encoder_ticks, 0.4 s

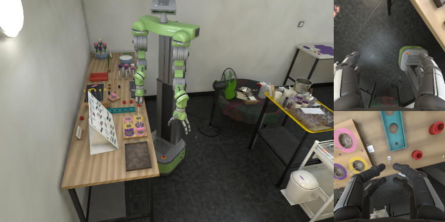R joints -39 -58 83 78 44 -129 -128, 294 -36 100, 2 -3 -100, -84 -54 0, 15, tips 18 -16 146, 18 15 147, -18 16 146, -18 -16 146. L joints 36 -24 80 54 55 -142 109, 397 429 143, 0 0 -100, 0 -100 0, 126, tips 18 74 147, 18 -74 147, -18 -74 147, -18 74 147. Torso joints 807. Base. Camera 1407 1015 1122, -67 -46 -58, -59 81 4
1605,1386,2995,2935,2553,578,596,15,18,-16,146,18,15,147,-18,16,146,-18,-16,146,2459,1776,2953,2667,2676,436,3289,126,18,74,147,18,-74,147,-18,-74,147,-18,74,147,807,0,0,2048

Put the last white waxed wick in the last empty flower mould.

1628,1384,2993,2938,2575,582,575,15,18,-16,146,18,16,146,-18,16,146,-18,-16,146,2459,1776,2953,2667,2676,436,3289,126,18,74,147,18,-74,147,-18,-74,147,-18,74,147,807,0,0,2048
